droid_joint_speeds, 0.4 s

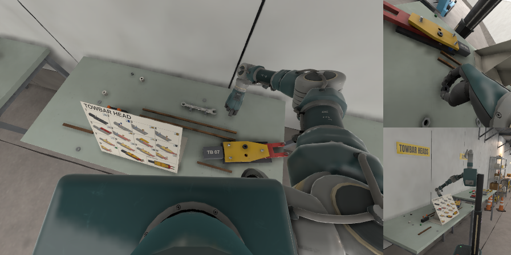R joints 68 32 -110 52 -61 83 35, 481 -225 34, -1 0 -100, -93 37 1, 13, tips 15 31 124, 24 57 125, 6 61 125, -10 40 60, -21 40 55. Torso joints 885. Base. Head 1 69. Camera 111 -3 730, 36 1 -93, 2 -100 0

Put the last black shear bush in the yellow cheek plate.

[0.01, 0.01, 0.00, 0.02, 0.00, 0.01, 0.01, 1.00, 0.000, 0.000, 0.000, 0.000, 0.000, 0.000, 0.000, 0.000, 0.000, 0.000, 0.002, -0.005, -0.001, 0.003, -0.004, 0.000, 0.000, 0.000, 0.000, 0.00, 0.00]
